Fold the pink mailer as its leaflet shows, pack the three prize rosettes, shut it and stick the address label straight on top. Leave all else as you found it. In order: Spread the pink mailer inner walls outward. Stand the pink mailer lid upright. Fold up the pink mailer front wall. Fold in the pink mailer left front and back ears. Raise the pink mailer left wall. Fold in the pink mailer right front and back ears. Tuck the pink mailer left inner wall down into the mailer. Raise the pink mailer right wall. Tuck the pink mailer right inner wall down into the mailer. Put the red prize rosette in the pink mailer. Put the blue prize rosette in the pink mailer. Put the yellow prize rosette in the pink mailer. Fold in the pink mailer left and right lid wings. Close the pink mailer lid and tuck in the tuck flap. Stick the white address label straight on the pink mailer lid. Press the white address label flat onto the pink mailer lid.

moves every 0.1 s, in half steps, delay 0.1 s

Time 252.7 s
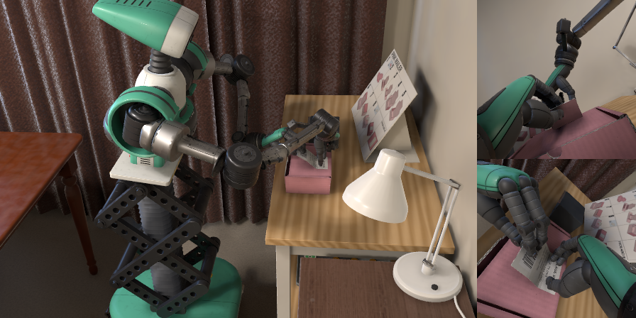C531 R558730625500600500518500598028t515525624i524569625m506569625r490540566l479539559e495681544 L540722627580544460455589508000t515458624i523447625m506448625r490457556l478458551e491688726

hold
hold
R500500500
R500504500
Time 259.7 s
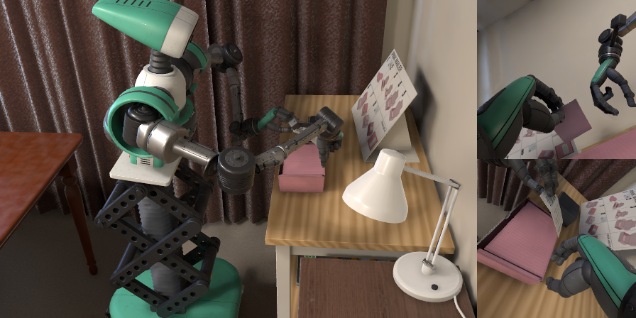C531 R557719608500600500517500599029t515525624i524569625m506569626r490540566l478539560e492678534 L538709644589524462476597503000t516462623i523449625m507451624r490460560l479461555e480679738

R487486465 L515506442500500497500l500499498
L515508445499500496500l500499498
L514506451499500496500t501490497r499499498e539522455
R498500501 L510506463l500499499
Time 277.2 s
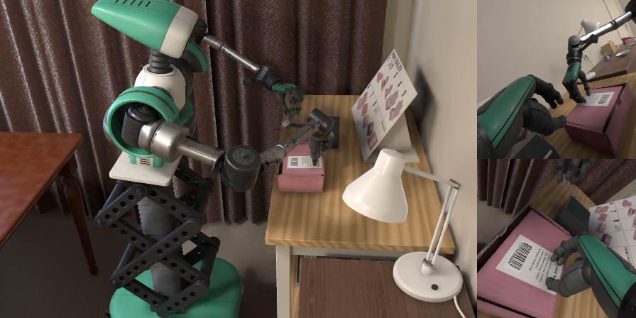C531 R553730628499600500516501599029t515524625i524569625m506569625r490540566l479539560e495683544 L537710672525573437453567558019t515470625i524436625m506436625r490460566l478461559e448656750

Rt501501499
Ri500501500m500501500
R499494498t501494500i500506501m500508501 L502498503t500506500i500494500m500494500
R498466497t501487500i500512500m500515500e504478492 L503492508t500512500i500488500m500489500
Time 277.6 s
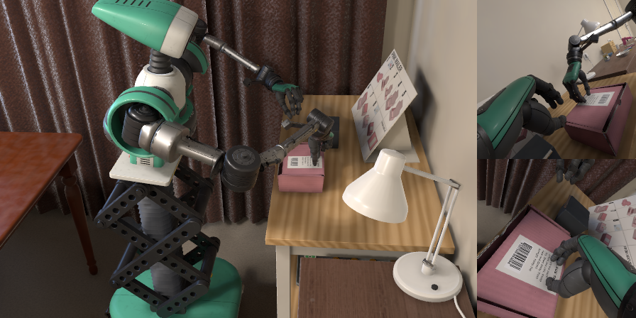C531 R553730628500600500516500599030t515524624i524569625m506569625r490540566l479539560e495683543 L537710672525573437453567558019t515470625i524436625m506436625r490460566l478461559e448656750

R489446478502502499500t500482500i500517500m500521500 L503486515t500516500i500484500m500485500
R473444445503506498500i500513500m500513500 L500482520t500517500i500483500m500483500
R458454417506510498500t500493500i500507500m500505500 L499480523t500513500i500488500m500487500
R453460406509512499500 L500478520
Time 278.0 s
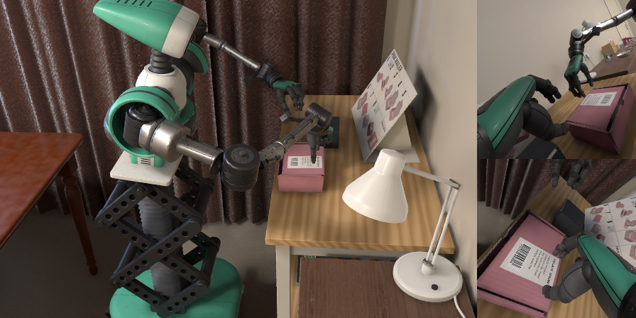C531 R551722623500600500518500598065t515508624i524586626m506589625r490540566l479539560e493679537 L538708675525573437453566558053t515487625i524419626m506419625r490460566l478461559e447655750

R451464404509514499500m500499500 L503482518
R453464406509514499500e425486409 L503486518i500499500
R453464406509512499500e417484414 L502492513
R451464404509512499500e413480422
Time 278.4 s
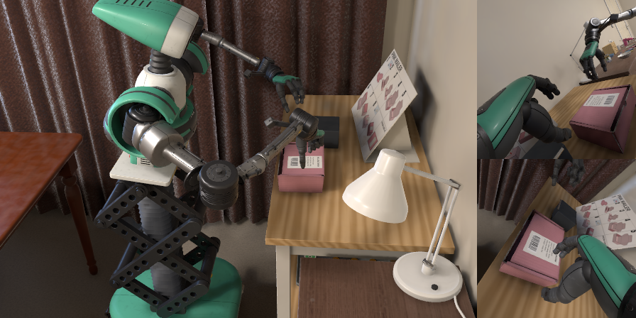C531 R541714604503600506527493596068t515505624i524588626m506588625r490540566l479539560e479678517 L538705679525573437453566558067t515494625i524412626m506412625r490460566l478461559e445653750

R456468414507512500500
R463474428507510500500 L499498498
R476482453
R488494479501502502500
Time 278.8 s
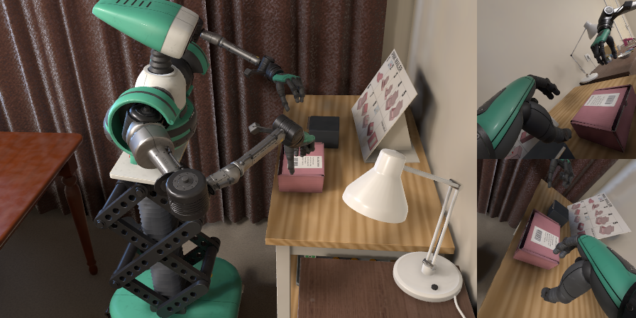C531 R533708588505599512535487593068t515505624i524588626m506588625r490540566l479539560e463674504 L538704680525573437453566558067t515494625i524412626m506412625r490460566l478461559e445653750

R498498497
hold
hold
hold
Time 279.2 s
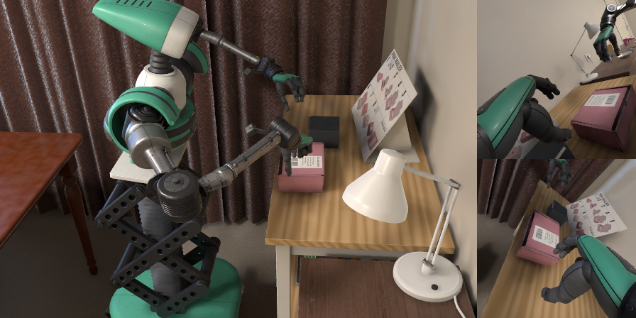C531 R531707585505599513536487592068t515505624i524588626m506588625r490540566l479539560e460674502 L538704680525573437453566558067t515494625i524412626m506412625r490460566l478461559e445653750

hold
hold
L497498500
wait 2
L500500500
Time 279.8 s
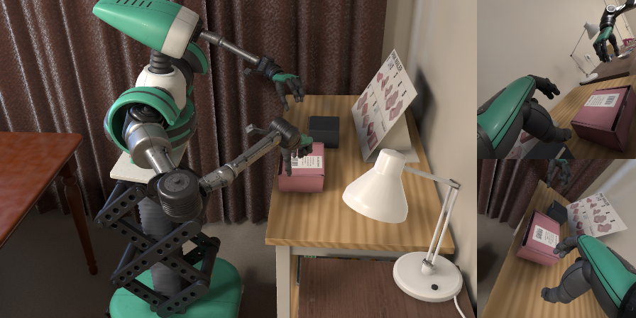C531 R531707585505599513536487593068t515505624i524588626m506588625r490540566l479539560e460674502 L538704679525573437453566558067t515494625i524412626m506412625r490460566l478461559e444652750

hold
hold
hold
hold
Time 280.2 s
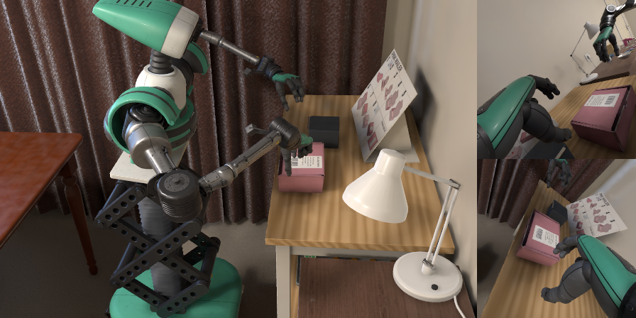C531 R531707585505599513536487593068t515505624i524588626m506588625r490540566l479539560e460674502 L538704679525573437453566558067t515494625i524412626m506412625r490460566l478461559e444652750

hold
hold
hold
hold
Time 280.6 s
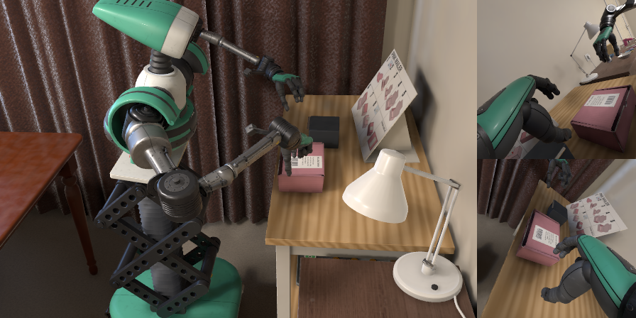C531 R531707585505599513536487593068t515505624i524588626m506588625r490540566l479539560e460674502 L538704679525573437453566558067t515494625i524412626m506412625r490460566l478461559e444652750

done
